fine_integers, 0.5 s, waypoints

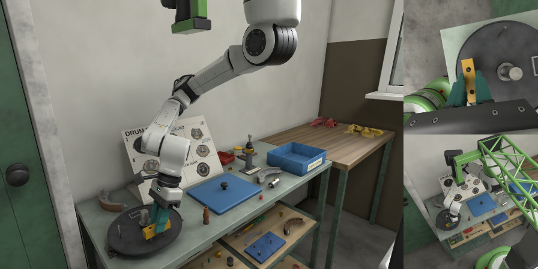R 444 320 877, -1 36 -93, 100 1 0, 20. Base. Camera -78 554 1313, 76 -59 -29, -62 -78 -3
44380,31961,87662,-20079,-20348,-3688,1950,0,0,0

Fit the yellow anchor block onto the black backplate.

44431,31992,86576,-20078,-20342,-3694,5,3,-1,-1
